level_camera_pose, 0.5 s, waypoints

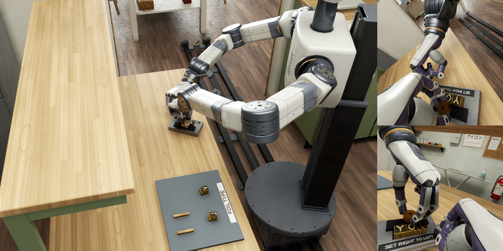R -48 977 1162, -7 81 -58, -80 -39 -45, 0, tips 21 44 80, 17 51 125, 6 43 74, -10 40 66, -23 38 60. L -19 957 1102, 0 100 -1, 37 -1 -93, 19, tips 16 -27 124, 25 -62 126, 5 -61 125, -10 -42 56, -22 -42 51. Base. Camera 1004, 0 66 75, 100 0 0
R488744541493581442420461455000t500500500i500500500m500500500r500500500l500500500 L495739525500600499537499407019t500500500i500500500m500500500r500500500l500500500 B500500500

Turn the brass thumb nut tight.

R488746541494582443419463455000i499500499l500500501 L496739525500600499453500412004t501483495i498511497m500508497l501501501
